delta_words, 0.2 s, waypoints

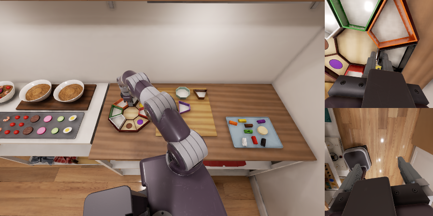R 523 591 -416, 0 100 0, 21 0 -98, 94. L -225 798 579, 0 100 1, 1 -1 100, 18. Base. Head 78 56. Camera 844, 0 83 56, 100 0 0

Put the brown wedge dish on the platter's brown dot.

R right 0 tipaway 0 L right 6 up 22 tipaway 0 B500500500 E499500
